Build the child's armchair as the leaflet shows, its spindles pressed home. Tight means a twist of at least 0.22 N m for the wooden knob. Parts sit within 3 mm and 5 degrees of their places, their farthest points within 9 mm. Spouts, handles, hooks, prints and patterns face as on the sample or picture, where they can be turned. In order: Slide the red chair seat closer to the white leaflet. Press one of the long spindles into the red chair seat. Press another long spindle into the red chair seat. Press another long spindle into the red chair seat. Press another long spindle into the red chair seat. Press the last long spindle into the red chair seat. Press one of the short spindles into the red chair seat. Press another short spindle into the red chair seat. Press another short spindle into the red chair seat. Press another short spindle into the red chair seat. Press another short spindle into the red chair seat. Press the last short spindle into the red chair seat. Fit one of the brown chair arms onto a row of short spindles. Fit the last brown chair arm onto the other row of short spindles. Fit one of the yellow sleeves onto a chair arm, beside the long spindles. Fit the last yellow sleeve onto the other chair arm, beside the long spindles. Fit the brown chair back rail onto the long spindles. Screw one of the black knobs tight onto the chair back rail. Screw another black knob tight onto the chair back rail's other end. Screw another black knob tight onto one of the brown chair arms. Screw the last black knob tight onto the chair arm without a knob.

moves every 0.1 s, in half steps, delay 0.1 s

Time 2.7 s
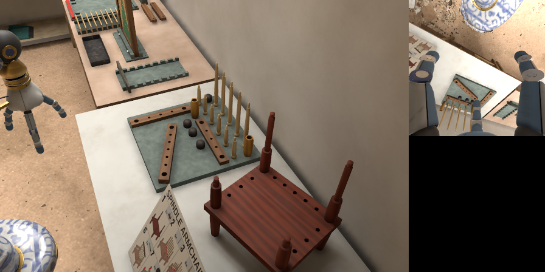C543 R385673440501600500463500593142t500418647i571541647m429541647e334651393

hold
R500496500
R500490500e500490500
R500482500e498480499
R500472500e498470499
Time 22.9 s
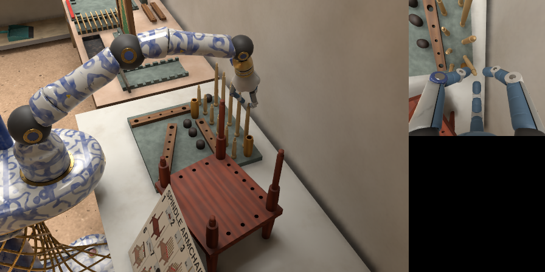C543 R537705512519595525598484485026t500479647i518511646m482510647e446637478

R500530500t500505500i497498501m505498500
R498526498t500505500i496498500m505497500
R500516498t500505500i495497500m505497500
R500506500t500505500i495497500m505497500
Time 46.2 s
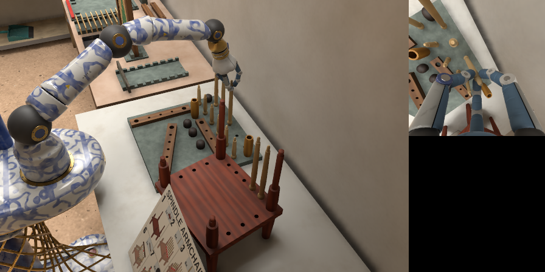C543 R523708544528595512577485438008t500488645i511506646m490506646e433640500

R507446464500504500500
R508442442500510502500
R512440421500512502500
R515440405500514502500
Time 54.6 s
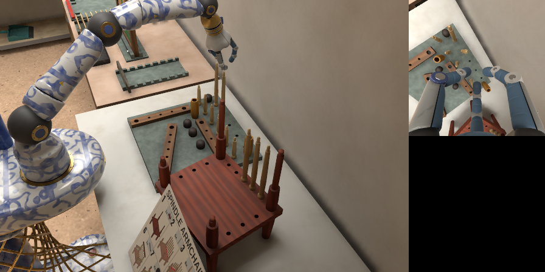C543 R517689553528594521577491437026t500479646i518511646m481511646e429633499

R497538544
R499530520
R500518506
R500508500
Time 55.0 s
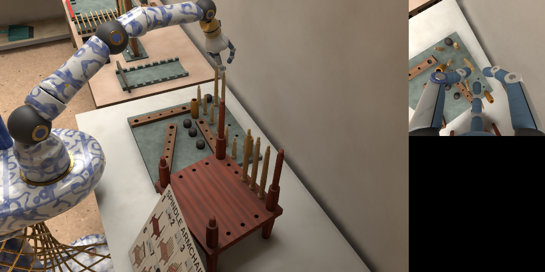C543 R516696560528593522578491438026t500479646i518511646m481511646e430638502

R500502500
R500500500
hold
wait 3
R500510500
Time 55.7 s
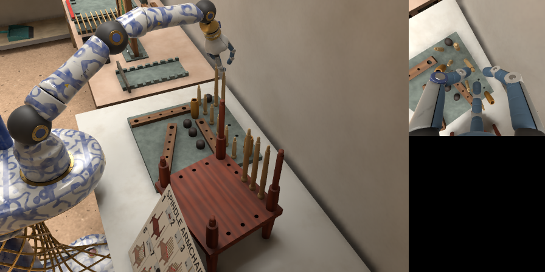C543 R516697560528593522578491438026t500479646i518511646m481511646e430638502

R500520500
R500530500
R500534500
R500538500
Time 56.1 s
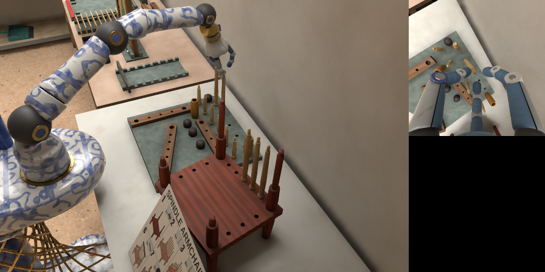C543 R516702560528593522578491438026t500479646i518511646m481511646e430639503

R500538500t500503500i498499500m502499500e495510510
R500534500t500505500i496498500m504498500e495510510
R500526500t500505500i496497500m504498500e498508506
R500516498t500505500i496497500m504498500
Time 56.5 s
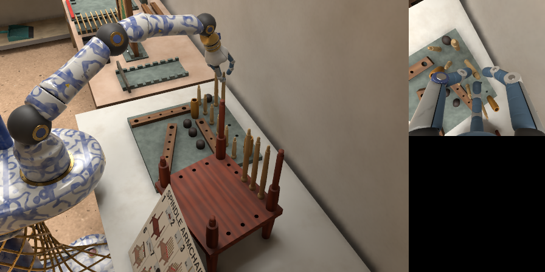C543 R516710560528593522578491439020t500483647i516510646m484510646e430642505

Rt500505500i496497500m504497500
Rt500505500i496498500m504497500
R500500500t500505500i496498500m504497500
Rt500502499i496498498m503498498
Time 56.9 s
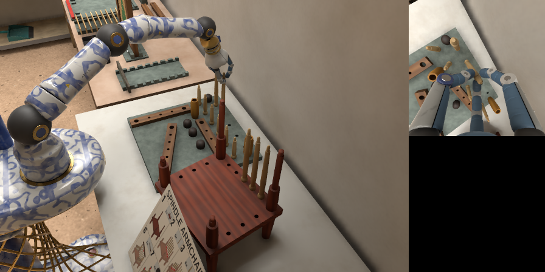C543 R516711560528593522578491438011t500488647i512507647m487508647e430642505

Rt500508495i489494493m510494493
Rt500513492i483490488m517490489
Rt500514492i482490488m519490488
Rm518490489
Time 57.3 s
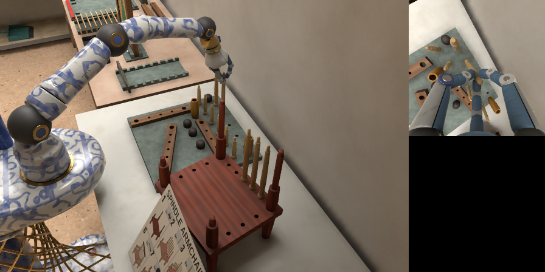C543 R516711560528593522578491438008t500489646i510506646m488507646e430642505

R500492500
R500482498
R501466492
R503452482
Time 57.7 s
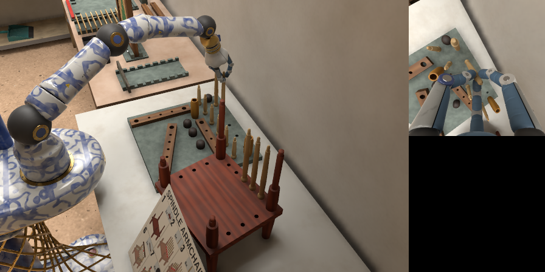C543 R516709560528593522578491438008t500490646i510506646m488507646e429640504

R507446458500502500500
R511446433
R515444409500504500500
R516446395
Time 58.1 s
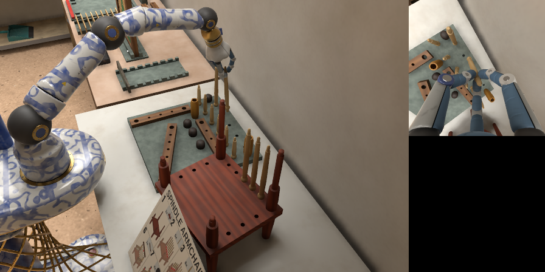C543 R519695545529593522577491437008t500490646i510506645m488507646e427628497

R516448389500504502500
R518448387498506502500
R516450387498508502500
R514452387498510502500
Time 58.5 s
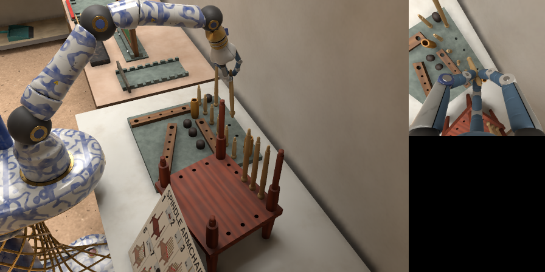C543 R522685523529593521575491434008t500490646i510506645m488507646e426617486

R513454385498512504500i484491490m518489489
R511460384498516504500
R511462382498518502500e497480466
R509462382498520504500
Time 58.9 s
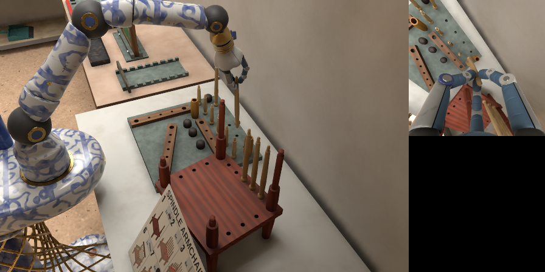C543 R524676497530594517568492427008t500490646i510506645m488507646e425611476

R505466382498522504500
R503470382498526504500
R497476381498532506500
R492484385498536506500
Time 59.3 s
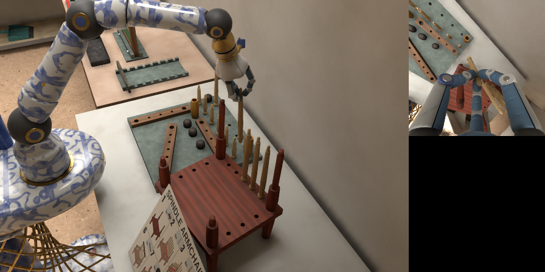C543 R525669471529595510553493416008t500490646i510506645m488507646e425608468

R491500405498532504500
R493512431496524504500
R497518462496514504500
R499522484498506502500
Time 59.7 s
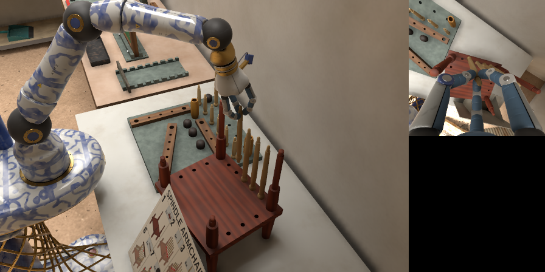C543 R523669452528596503534493406008t500490646i510506645m488507646e426608465

R500516496
R500508500
hold
hold
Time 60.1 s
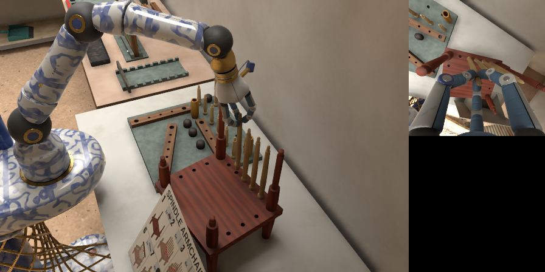C543 R523673450527596502533493406008t500490646i510506645m488507646e426608466

R500500500
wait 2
R500504500500500502500
R500510502500500504500
R500512502
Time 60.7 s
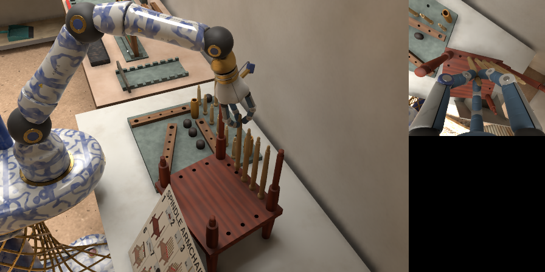C543 R523674451526597502533493406008t500490646i510506645m488507646e427609466

R500512500
R500512500
R500510500
R500506500
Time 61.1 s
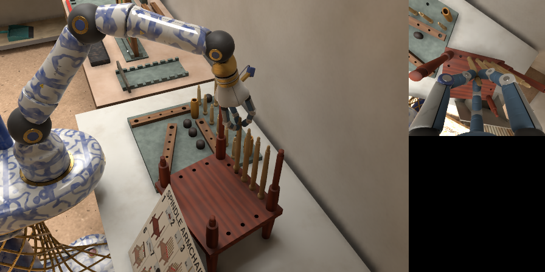C543 R523676451525597502533493406008t500490646i510506645m488507646e428609466

R500504500
Rt499513493i484492491m518489488
hold
hold
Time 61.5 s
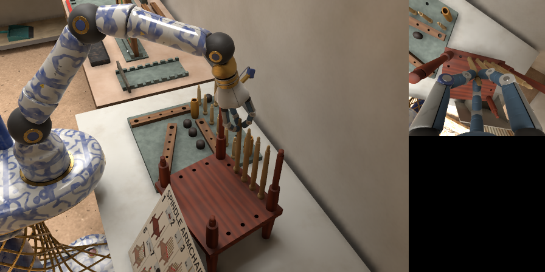C543 R523677451525597502533493406008t500490646i510506646m488507646e428609466

R500508498t499522486i474486481m528483478
R500518498t499531476i464480465m538477461
R500520500t499532475i463479464m539477460
R500516500t499531476m539477460
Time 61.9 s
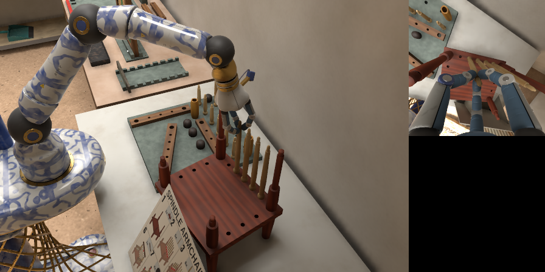C543 R523680451526597502533493406006t500491645i509505645m489507645e428610466

R498516500t499530476
R500522502t499530477m538477461
R502522502
Ri462480461m537477463
